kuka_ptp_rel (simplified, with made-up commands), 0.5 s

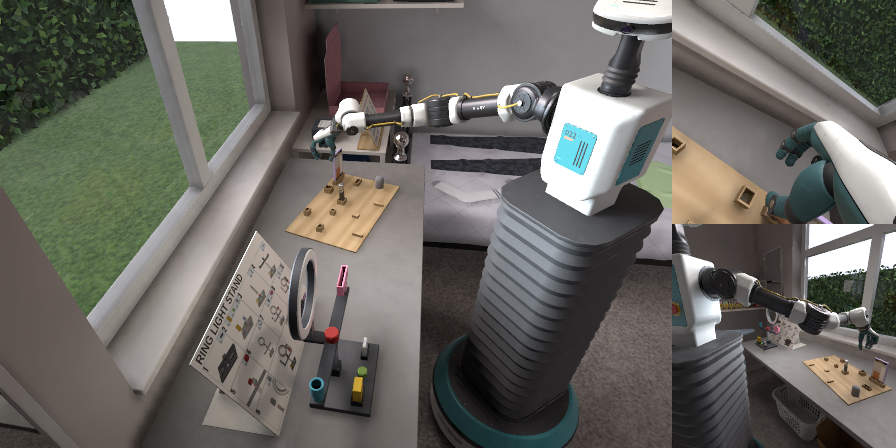R joints 8 66 60 46 -53 32, 364 -779 180, 0 0 -100, 61 -79 0, 40, tips 15 19 124, 24 74 125, 6 74 125, -10 40 66, -21 39 59. Torso joints 451. Base. Camera 993 517 1002, -36 -69 -63, -87 49 -4

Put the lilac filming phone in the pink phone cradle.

PTP_REL {A1 -0.08, A2 0.01, A3 0.27, A4 -0.18, A5 -0.13, A6 0.27}
GRIP(40.4)
SET_base({forward -36.7, left -35.8, turn_left -3.67})
